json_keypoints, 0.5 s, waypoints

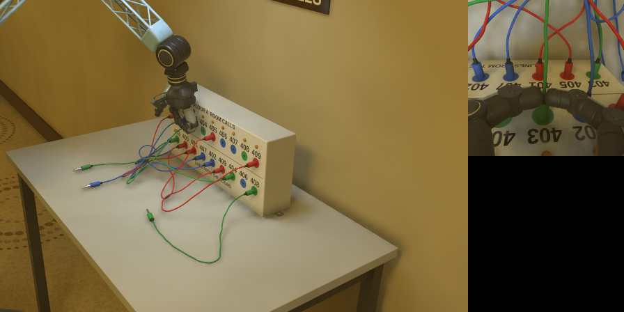R 755 25 162, 17 13 -98, -17 98 10, 1, tips 0 -15 158, 30 124 157, 0 9 160, -30 127 154. Base. Camera 136 -1589 888, 40 81 -43, 90 -43 3
{"arm": {"points": [735.0, 9.7, 279.2, 756.9, 15.1, 160.9, 753.4, 35.5, 163.0], "thumb": [0.0, -15.3, 158.4], "index": [30.3, 124.1, 156.8], "middle": [0.0, 8.8, 159.8], "ring": [-30.3, 127.0, 154.3]}, "base": [0.0, 0.0, 0.000]}

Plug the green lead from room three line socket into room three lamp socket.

{"arm": {"points": [734.3, 9.3, 279.1, 758.1, 4.0, 159.7, 751.2, 45.4, 163.9], "thumb": [0.0, -25.2, 158.2], "index": [30.3, 124.2, 156.7], "middle": [0.0, 24.6, 159.8], "ring": [-30.3, 124.0, 157.3]}, "base": [-0.5, 0.0, 0.000]}
